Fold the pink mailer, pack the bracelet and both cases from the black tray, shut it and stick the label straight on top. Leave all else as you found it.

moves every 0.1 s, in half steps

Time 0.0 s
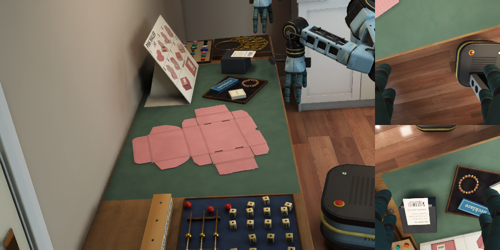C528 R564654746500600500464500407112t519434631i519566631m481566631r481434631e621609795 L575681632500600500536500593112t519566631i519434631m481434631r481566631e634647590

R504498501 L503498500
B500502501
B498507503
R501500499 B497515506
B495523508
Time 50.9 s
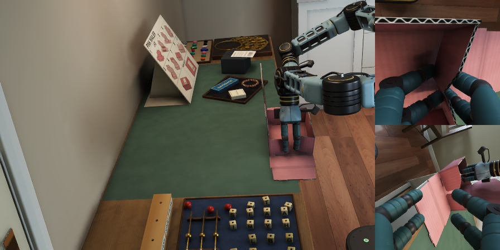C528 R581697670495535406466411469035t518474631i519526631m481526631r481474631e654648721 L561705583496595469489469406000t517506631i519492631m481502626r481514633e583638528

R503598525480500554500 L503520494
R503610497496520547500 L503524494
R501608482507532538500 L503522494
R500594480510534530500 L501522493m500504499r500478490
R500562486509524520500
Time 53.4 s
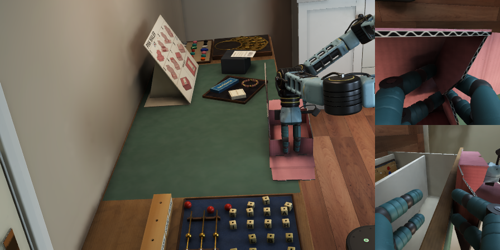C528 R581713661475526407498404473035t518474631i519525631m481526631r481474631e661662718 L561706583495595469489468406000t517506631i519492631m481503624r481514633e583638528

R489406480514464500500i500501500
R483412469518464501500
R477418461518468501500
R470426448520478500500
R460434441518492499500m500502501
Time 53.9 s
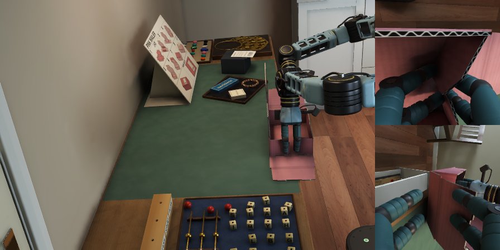C528 R577695653497539408505408460036t518474631i519526631m481524631r481474631e653661718 L561706583495595469489468406000t517506631i519492631m481503624r481514633e583638528

R447446437518518501500
R436456439516542507500m500503501
R433468448516556510500
R435476455516558513500m500503500
R447482459518550515500m500501500
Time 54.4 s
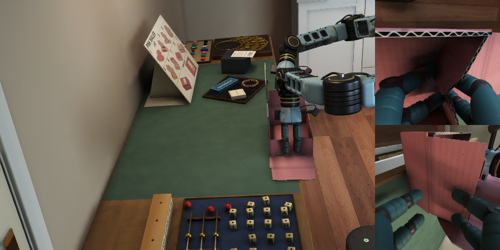C528 R563687642467551420495415448035t518474631i519525631m481527631r481474631e649659718 L561706583495595469489468406000t517506631i519492631m481503624r481515633e583638528

R462484459524538515500m500499500
R479488456533522510500
R487492453542510503500
R491500458551504497500
R491508460559502494500i500504501
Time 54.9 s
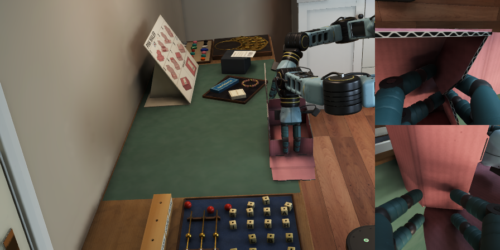C528 R558686633456569442491433426033t518474631i519523630m481526631r481474631e640660715 L561706583495595469489468406000t517507631i519492631m481503624r481515633e583638528

R494514466564502493500
R496516473568502491500
R497518480569502493500i500504501
R497518483569500493500e402478434
R499520484566500490500i500501501
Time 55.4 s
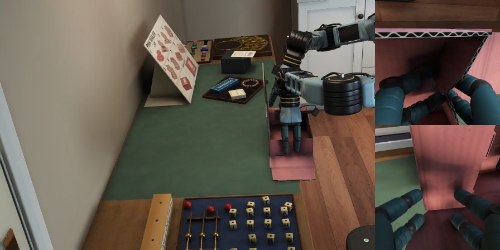C528 R557689629460590483488477403039t518474631i519529631m481526631r481474631e619662703 L561706583495595469489468406000t517507631i519492631m481503624r481515633e583638528

R499524487559500491500t500506500i500496501m500494500r500505500
R500530489541500493500i500495500
R500536492521500498500t500506500i500494500m500494500r500505500
R501542496509500506500t500500499i500493499m500494500r500505500
R503548500504500516500m500494500r500505500
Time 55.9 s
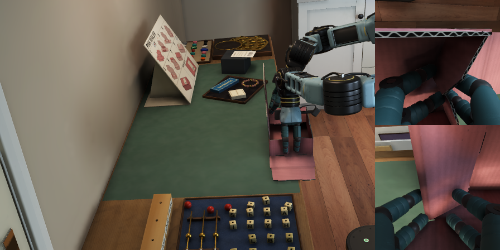C528 R557694629462592505488500401034t518476632i519526632m481519631r481479631e609660693 L561706583495595469489468406000t517507631i519492631m481503624r481515633e583638528

R506540500503500525500i500493499m500494500r500502500
R508540500503500531500i500499500m500494500r500500501
R508538500503498534500m500494500r500501500
R508526503503498537500t500499500m500494499
R510516504503498534500i500501500m500494499
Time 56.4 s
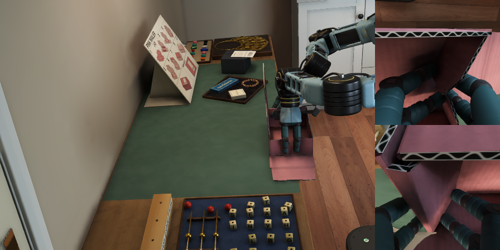C528 R558701629438578508488500401031t518476631i519524631m481511631r481478632e614664697 L561706583495595469489468406000t517507631i519492631m481503624r481515633e583638528

R509510506503500528500t500504499i500492498m500492497r500510497
R506508506503500517500t500516495i500475490m500476487r500526489
R504506507501500510500t500525489i500461479m500464474r500538478
R503502506t500524488i500462477m500462470r500539475
R503498503t500517491i500478487r500534477
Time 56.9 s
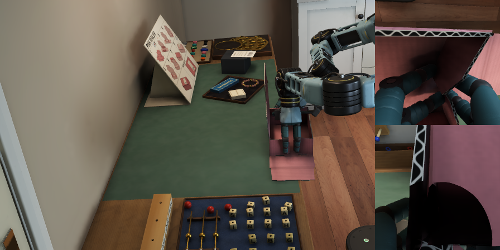C528 R559702631430571508488500401003t518488627i519507625m481506630r481487629e617665699 L561707583495595469489468406000t517507631i519492631m481503624r481515633e583638528

Rt500516492i500480488
hold
hold
R496500501500498500500m500464471 L501510493521498496500t501494498i500508497m500501501r500488496
R490502501503498500500 L500504489540496494500t500499500i500499500m500499500r500499500
R486502500506496500500 L497502486544496493500t500502500i500498500m500498500r500502500
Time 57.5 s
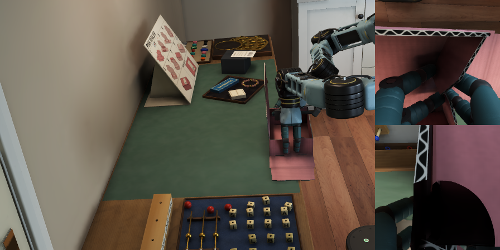C528 R559701631430571508489500401003t518488627i519507626m481506630r481487629e617665699 L561706583496597474489474404000t517507631i519492631m481503624r481515633e584639523

R487504499511496500500 L496500484538498493500t500504500i500496500m500496501r500504500e518504431
R494506497514498497500 L496488484527500496500t501513500i500490500m500486504r500508499e517498446
R500508497516500496500i500480489r500534477 L499474482520500497500t501519500i500483500m500472506r500515498
R503508497511500497500 L501458482513500499500t501515499i500487500m500477505r500509498
L501446484508500500500t501508500m500484503r500503499
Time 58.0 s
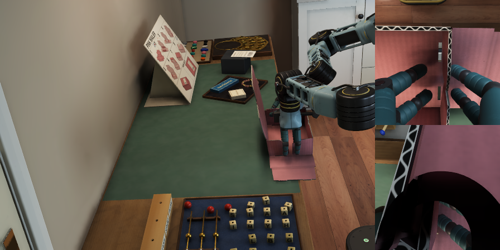C528 R557702631431571513490509401003t518488627i519507626m481505629r481486629e614665697 L560704580500600497490497401027t518522631i519479631m481486629r481526632e588639510

L501434487
L506430483507500499500m500497501r500498500
Ri500481490m500466472 L515446448533500496500m500498501
L525470407564500493500
Rr500536475 L531486378588500491500
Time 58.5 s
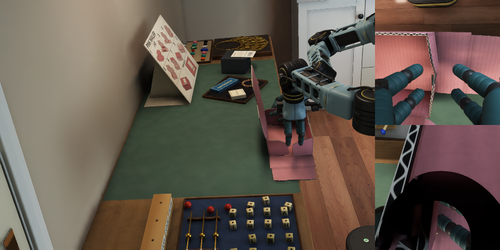C528 R557702631431571514490510401003t518488627i519507626m481505629r481486629e614665696 L561691574501599511490511401036t519527631i519474631m481475631r481527631e597637494

L533494370595500490500
L531504375596502488500
L524518380593504488500
L512542383590506485500
Ri500482491m500466471 L504560388585506485500
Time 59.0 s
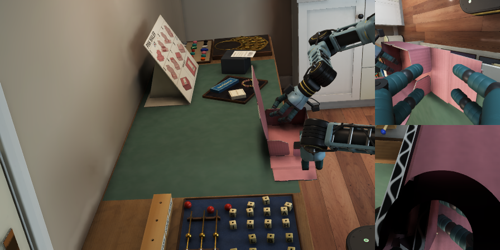C528 R557702630431571514490510401003t518488627i519507626m481505629r481486629e614665697 L568692546512563577493578438036t519527631i519474631m481474631r481527631e629643471

L501568411571502491500
L503566435555498496500
L504568456541494498500
L507584479525480506500e507560510
L508600500511464511500e540564503
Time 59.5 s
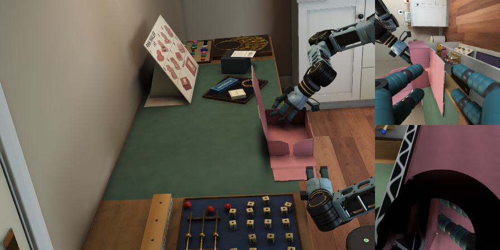C528 R557702630431571514490510401003t518488627i519507626m481504629r481486629e614665697 L568704532513526596497597474036t519527631i519474631m481474631r481527631e627653473

L511602511500456511500e561560498
L510590516496458510500e559548500
Ri500483492 L506560511494470506500e542528500
hold
hold
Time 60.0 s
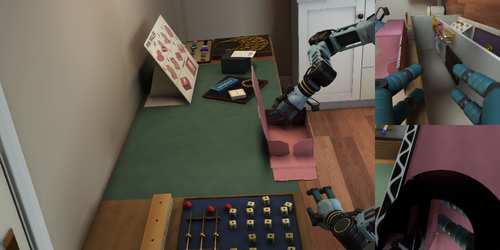C528 R557702630431571514490510401003t518488627i519507626m481504629r481486629e614665696 L569723534485525596498597475036t519527631i519474631m481474631r481527631e637663473

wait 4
L503498503
hold
Ri500484493r500536474 L503498503
hold
hold
L503498520
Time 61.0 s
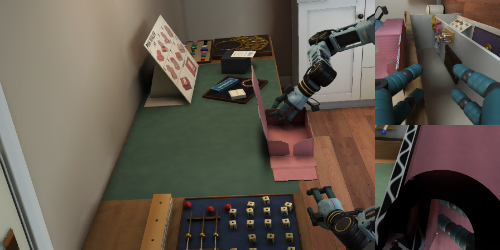C528 R557702630431571514490510401003t518488627i519507626m481504629r481486629e614665696 L569723534484525596498597474036t519527631i519474631m481474631r481527631e638662473

L503496540e507514504
L505486558e513516504
L505472561500502500500e514514503
L503444545499512499500e506502500
L499420527497524497500e493496499
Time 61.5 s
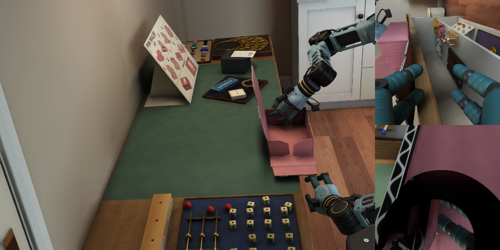C528 R557702630431571514490510401003t518488627i519507626m481504629r481486629e614665696 L570717545488526596497597474036t519527631i519474631m481474631r481527631e640664473

Ri500485494m500466470r500537473 L494406520492536500500
L493404521486542503500
L487410533482540504500m500499500
L479416544482532504500
L471426558482522501500m500498500
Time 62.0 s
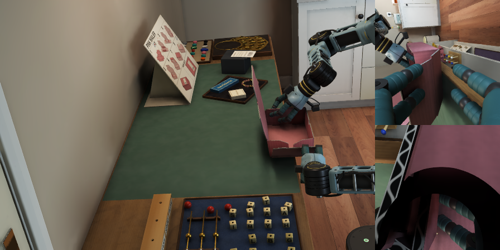C528 R557702630431571514490510401003t518488627i519507626m481504629r481486629e614665696 L568697551514537592487593465036t519527631i519474631m481475631r481527631e632663475

L464436565483508503500
L455446571483482506500
L448456570484458510500
L445466564487444513500m500497501
L447474557489442517500
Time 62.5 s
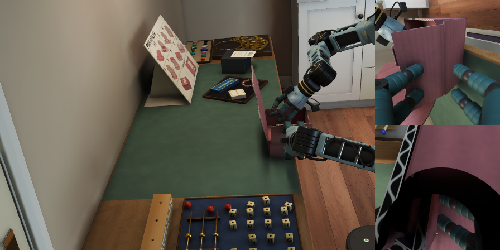C528 R557702630431571514490510401003t518488627i519507626m481504629r481486629e614665696 L557688566494549587492587451035t519527631i519475631m481473631r481527631e625663478

L458480551486450520500m500499500
L472482548479462521500m500501500e483478500
L489488545469478517500i500498501
L500492545459490513500
L503500542451496507500
